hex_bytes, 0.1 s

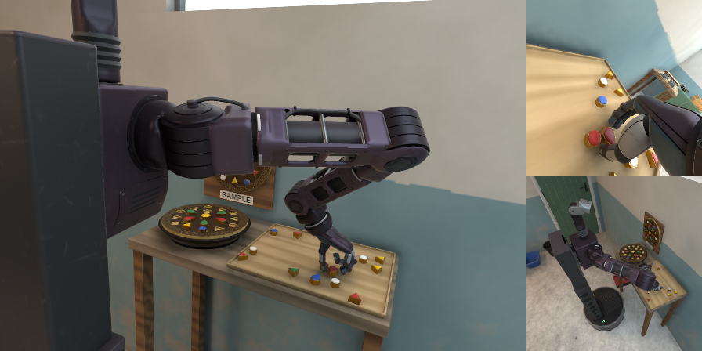R 200 400 703, 0 100 0, 100 0 0, 32, tips 12 17 105, 20 61 105, 6 61 105, -9 34 55, -18 33 50. Base. Camera 422, 2 25 97, 100 -7 0

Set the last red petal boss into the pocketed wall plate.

800800800800800800B87800800800800800800800800800800800800800800800800800800
